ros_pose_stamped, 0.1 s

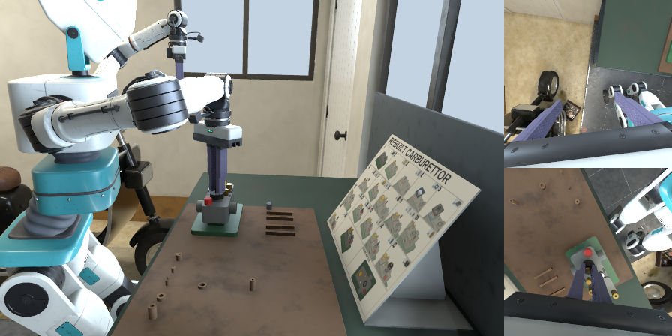R 407 -171 125, 0 0 -100, -59 80 0, 15. L 336 414 318, 0 0 -100, 0 -100 0, 128. Base. Camera 293 -1062 455, 21 93 -29, 98 -22 2
right_pose: {position: {x: 0.4072, y: -0.1710, z: 0.1251}, orientation: {x: 0.313, y: -0.950, z: -0.001, w: 0.001}}
right_gripper: {position: 0.0149}
left_pose: {position: {x: 0.3365, y: 0.4136, z: 0.3176}, orientation: {x: 1.000, y: 0.000, z: 0.000, w: 0.000}}
left_gripper: {position: 0.1280}
base: {forward: 0.0000, left: 0.0000, turn_left: 0.000}

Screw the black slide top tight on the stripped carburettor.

right_pose: {position: {x: 0.4074, y: -0.1709, z: 0.1254}, orientation: {x: 0.312, y: -0.950, z: -0.001, w: 0.001}}
right_gripper: {position: 0.0000}
left_pose: {position: {x: 0.3365, y: 0.4134, z: 0.3178}, orientation: {x: 1.000, y: 0.000, z: 0.000, w: 0.000}}
